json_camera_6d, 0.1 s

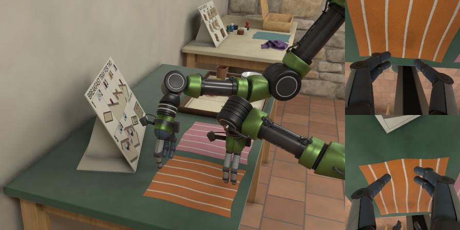R -27 137 1243, -3 91 41, 34 -38 86, 49, tips 0 -34 145, 12 32 147, -12 32 147. L 180 175 1178, -3 91 41, 34 -37 86, 49, tips 0 33 145, 12 -33 147, -12 -33 146. Base. Camera 696, 4 -91 -41
{"right": {"position": [-0.027, 0.137, 1.243], "rotation": [-0.940, -0.165, 0.300, 0.341, -0.376, 0.862], "gripper": 0.049, "thumb": [0.000, -0.034, 0.145], "index": [0.012, 0.032, 0.147], "middle": [-0.012, 0.032, 0.147]}, "left": {"position": [0.180, 0.175, 1.178], "rotation": [-0.940, -0.165, 0.300, 0.341, -0.373, 0.863], "gripper": 0.049, "thumb": [0.000, 0.033, 0.145], "index": [0.012, -0.033, 0.147], "middle": [-0.012, -0.033, 0.146]}, "base": [0.000, 0.000, 0.000]}

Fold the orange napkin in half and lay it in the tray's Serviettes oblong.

{"right": {"position": [-0.028, 0.173, 1.259], "rotation": [-0.938, -0.171, 0.300, 0.344, -0.374, 0.862], "gripper": 0.049, "thumb": [0.000, -0.034, 0.145], "index": [0.012, 0.032, 0.147], "middle": [-0.012, 0.031, 0.146]}, "left": {"position": [0.180, 0.210, 1.193], "rotation": [-0.939, -0.171, 0.297, 0.341, -0.377, 0.861], "gripper": 0.049, "thumb": [0.000, 0.033, 0.145], "index": [0.012, -0.033, 0.147], "middle": [-0.012, -0.033, 0.147]}, "base": [0.000, 0.000, 0.000]}
